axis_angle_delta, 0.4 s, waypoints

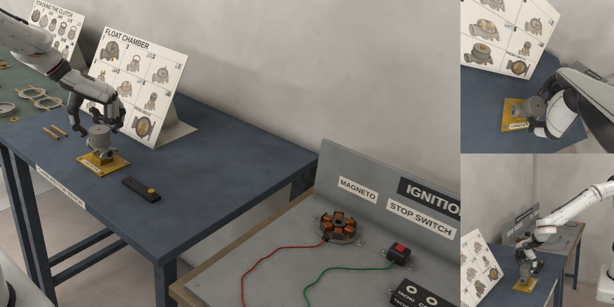R 545 280 102, -3 -5 -100, 88 -48 0, 40, tips 21 24 169, 22 109 171, 9 62 105, -14 57 93, -30 55 85. Camera -61 -750 717, 64 57 -51, 68 -73 4

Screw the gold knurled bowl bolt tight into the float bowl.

position: -0.2 -1.4 3.3; rotation: 0.44 0.06 -0.89 3.8; gripper: 2.4; thumb: 0.2 1.2 -1.4; index: 0.2 -1.2 -1.4; middle: 0.0 0.0 0.0; ring: 0.0 0.0 0.0; little: 0.0 0.0 0.0
